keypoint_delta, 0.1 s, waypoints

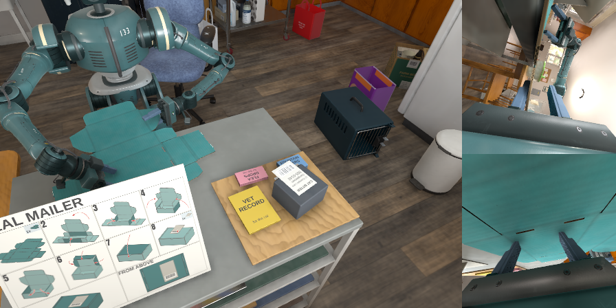R -373 738 596, 53 78 33, -53 0 85, 77. L -325 726 872, -73 2 -69, 4 -100 -8, 36. Base. Camera 757, 0 72 69, 100 0 0

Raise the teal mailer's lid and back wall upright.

R501515501501501494496501502 L504481493503512496496500508 B500500500
